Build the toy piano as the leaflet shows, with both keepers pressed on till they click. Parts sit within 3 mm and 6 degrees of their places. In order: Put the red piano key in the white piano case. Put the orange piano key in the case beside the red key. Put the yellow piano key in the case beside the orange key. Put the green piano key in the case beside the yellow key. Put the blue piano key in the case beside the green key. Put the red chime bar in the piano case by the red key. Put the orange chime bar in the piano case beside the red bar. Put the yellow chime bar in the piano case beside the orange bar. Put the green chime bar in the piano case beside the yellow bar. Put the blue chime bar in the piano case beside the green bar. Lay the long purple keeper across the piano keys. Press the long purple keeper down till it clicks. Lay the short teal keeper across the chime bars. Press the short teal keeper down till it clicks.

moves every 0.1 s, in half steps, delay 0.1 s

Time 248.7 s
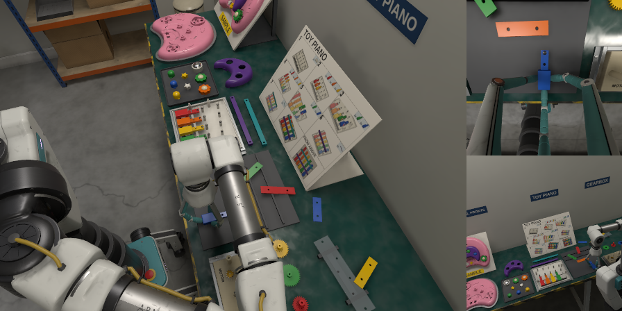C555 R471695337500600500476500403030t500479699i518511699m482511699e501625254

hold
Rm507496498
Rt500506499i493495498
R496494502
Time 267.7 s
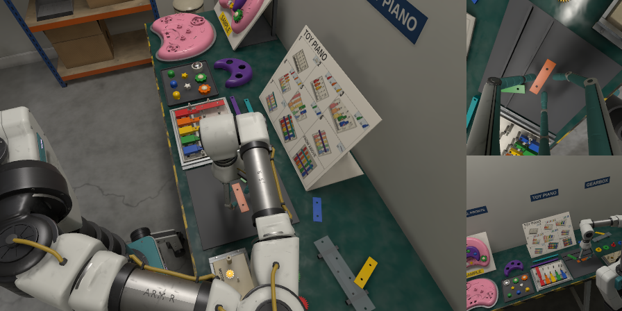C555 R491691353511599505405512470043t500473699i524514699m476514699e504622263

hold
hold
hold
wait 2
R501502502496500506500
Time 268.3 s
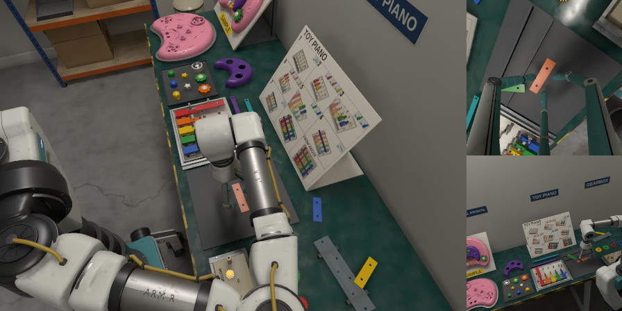C555 R491691353512599505405513470043t500473699i524514699m476514699e504622263

R504508503493500512500
R507518505493500517500
R507524505493500517500
R506526504
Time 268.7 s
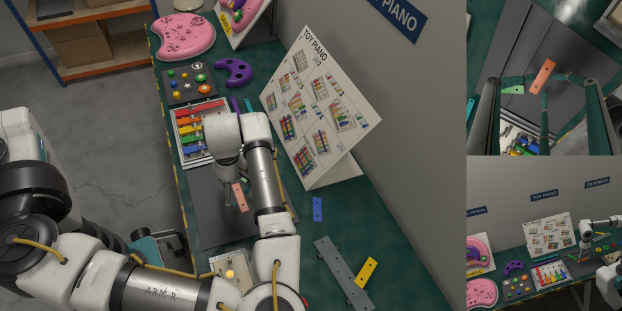C555 R492694353504600502405505470043t500473699i524514699m476514699e505624265

R503522501e498506501
hold
R498508501
hold
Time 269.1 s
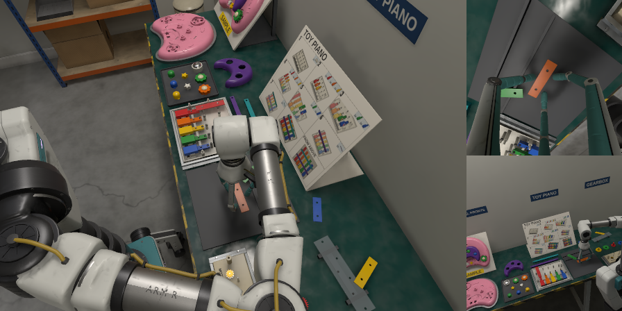C555 R492696353502600501405502470042t500473699i524514699m476514699e505624265

Rt500502501i499499501m501499501
Rt500507500i494496501m506496501
Rt500512500i491495501m509495501
Rt500512500i490495500m510494500
R500508500t500497500i488494499m511494499
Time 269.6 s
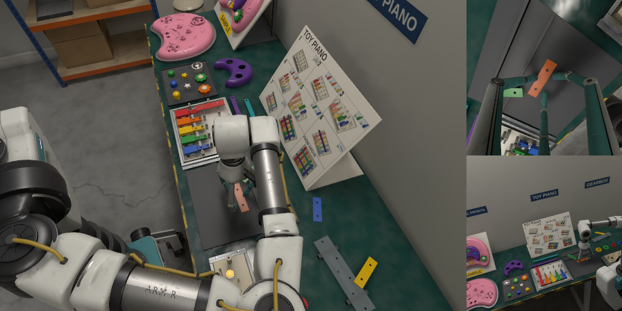C555 R492696353501600501405502470032t500482699i524513700m481511700e505624265

Ri489493499
Ri495497500m504497500
Rt500502500i497499499m503499499
Rt500507499i492497497m507496497
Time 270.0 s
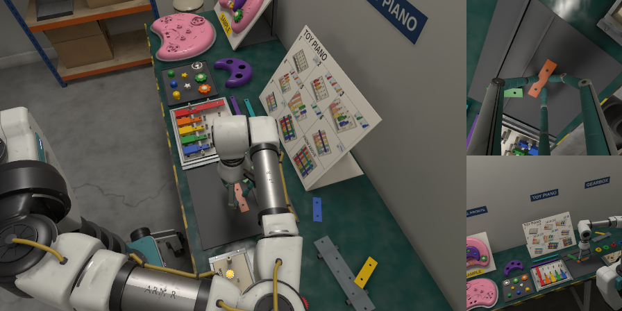C555 R492696353502600501405502470022t500480699i515507700m487507700e505624265

Rt500509498i489495496m510495496
Rm508494497
hold
hold
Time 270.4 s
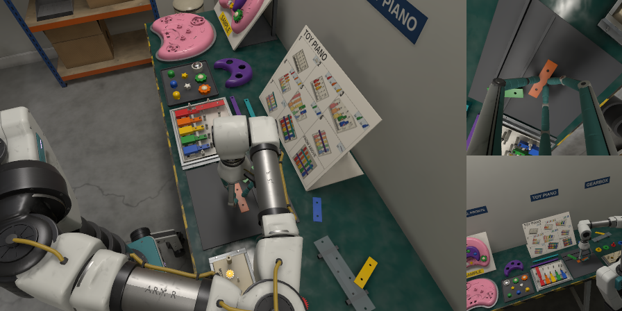C555 R492696353502600501405503470014t500483698i508509698m493509698e505624265

R497502499
R497500499
hold
R497498499
R497488499
R496472502498500501500
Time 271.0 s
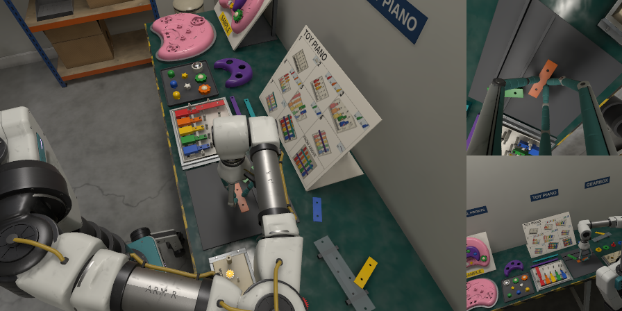C555 R492696353502600501405502470014t500482698i507508697m493508698e505624265

R496442511498496501500
R491418527498486501500
R481414562500466500500
R468428600500444500500
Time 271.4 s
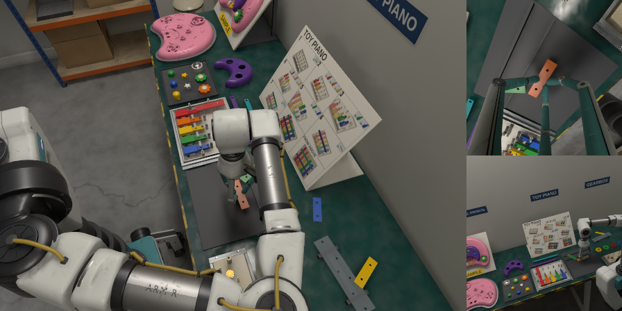C555 R492688355501600500406502467013t500482699i507508697m493508698e506620269

R460454634500424500500
R454474655498412501500
R451488666498406501500
R448494669500404500500
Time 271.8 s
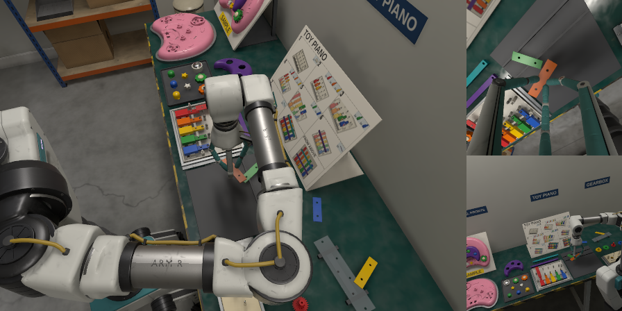C555 R487681374501600500425501434013t500482699i507508697m493508698e507618293

R449498671500402500500
R449498671500402500500
R449498671500402500500
R450500668502404499500
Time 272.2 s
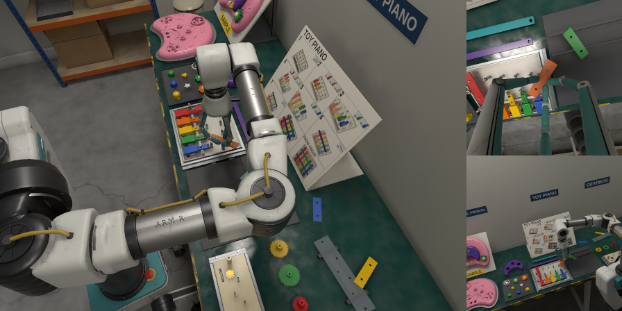C555 R479681400500600499467499406013t500482699i507508697m493508698e502617319

R452502658502408499500
R457508642502418499500
R467518607502438499500
R478528570502458499500
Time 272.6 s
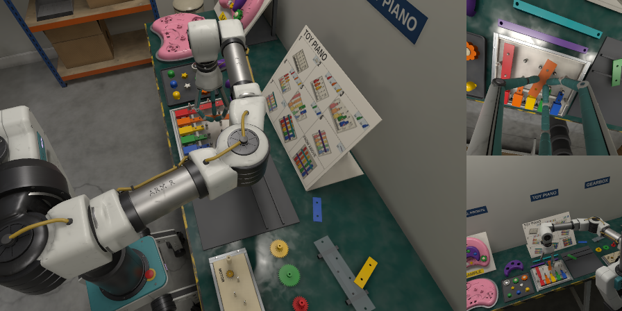C555 R472681424500600499513499401013t500482699i507508697m493508698e492616340

R487524537
hold
R496506506
hold
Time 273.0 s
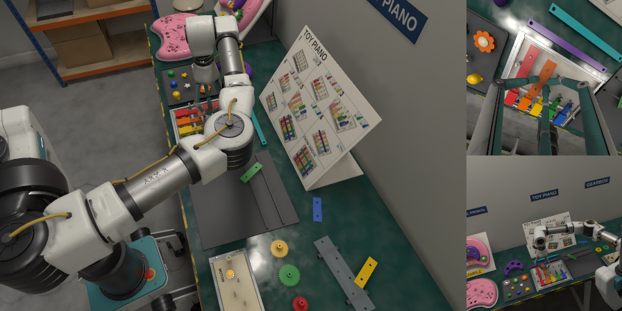C555 R471685431500600499526499404013t500482699i507508697m493508698e489617344

hold
R497498499
R497498499503500501500
R497502499507498501500
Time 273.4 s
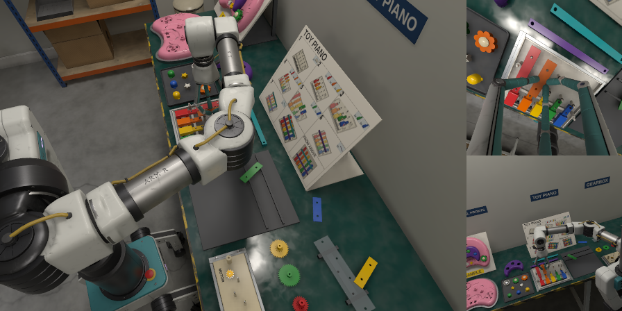C555 R470685431500600500527500404013t500482699i507508697m493508698e489617344

R497506499510498502500
R497510499
R497508499507500501500
R497510499
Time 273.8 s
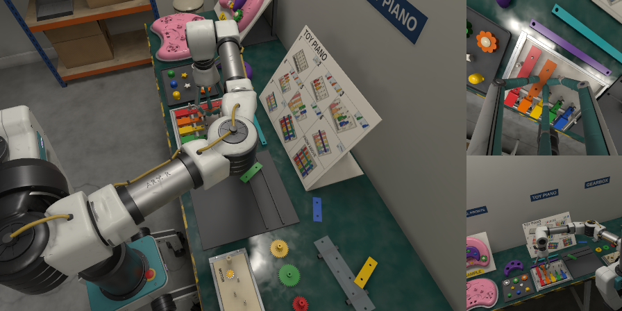C555 R470687431499600504528504404013t500482699i507508697m493508698e491619341

R497510499
R498512501
R498514501
hold
